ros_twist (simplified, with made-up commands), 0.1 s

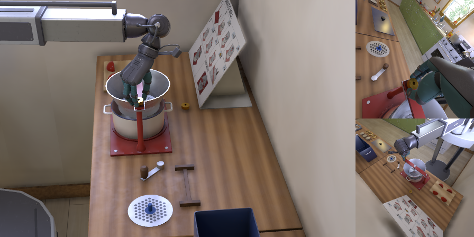R 645 -260 199, 0 -1 -100, -82 -58 0, 25, tips 15 29 122, 24 67 123, 7 69 123, -8 28 65, -18 30 56. Base. Camera 461 -1678 1142, 17 80 -58, 98 -21 0

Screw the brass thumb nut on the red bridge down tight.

twist: {linear: {x: -0.006, y: 0.010, z: 0.002}, angular: {x: 0.01, y: -0.08, z: 1.38}}
gripper: {position: 0.027}
thumb: {thumb_x: 0.005, thumb_y: -0.026, thumb_z: 0.002}
index: {index_x: -0.005, index_y: 0.036, index_z: 0.003}
middle: {middle_x: 0.000, middle_y: 0.016, middle_z: 0.001}
ring: {ring_x: 0.000, ring_y: 0.000, ring_z: 0.000}
little: {little_x: 0.000, little_y: 0.000, little_z: 0.000}
cmd_vel: {linear: {x: 0.000, y: 0.000}, angular: {z: 0.00}}
